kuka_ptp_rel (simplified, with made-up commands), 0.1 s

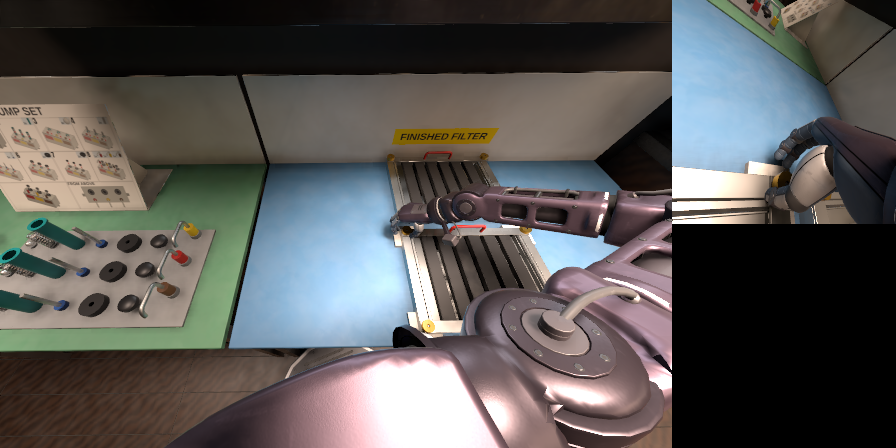R joints 64 91 -97 116 90 -25 -24, 361 -315 45, 0 0 -100, 76 66 0, 29, tips 9 16 105, 20 58 105, 5 57 105, -8 33 56, -18 32 50. Torso joints 664. Base. Head -20 56. Camera 117 -29 573, 53 -19 -83, -34 -94 0

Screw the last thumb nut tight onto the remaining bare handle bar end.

PTP_REL {A1 0.03, A2 0.51, A3 0.10, A4 -2.01, A5 5.76, A6 -0.37, A7 -6.26}
GRIP(24.2)
SET_base({forward -0.2, left 0.3, turn_left 0.05})
